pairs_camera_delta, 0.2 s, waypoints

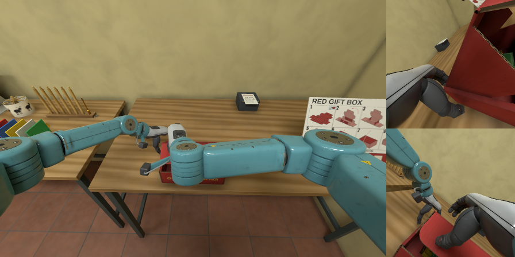R -66 56 527, -17 43 89, -6 -90 43, 64, tips 15 6 124, 21 86 125, 4 85 125. L -118 81 708, 19 75 63, -66 57 -49, 56, tips 15 -11 125, 21 -83 126, 4 -82 125. Base. Head 0 42. Camera 592, 0 -74 -67

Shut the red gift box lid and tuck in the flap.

R: position x=+1 y=+13 z=+24 rotation rx=+0.0 ry=+0.7 rz=+0.7 grip=-12 thumb thumb_x=+0 thumb_y=+5 thumb_z=+0 index index_x=+0 index_y=-5 index_z=+0 middle middle_x=+0 middle_y=-5 middle_z=+0 | L: position x=+2 y=-1 z=+1 rotation rx=+0.0 ry=+0.4 rz=+0.3 grip=+1 thumb thumb_x=+0 thumb_y=+0 thumb_z=+0 index index_x=+0 index_y=+1 index_z=+0 middle middle_x=+0 middle_y=+0 middle_z=+0 | head pan=+0.0 tilt=-0.1
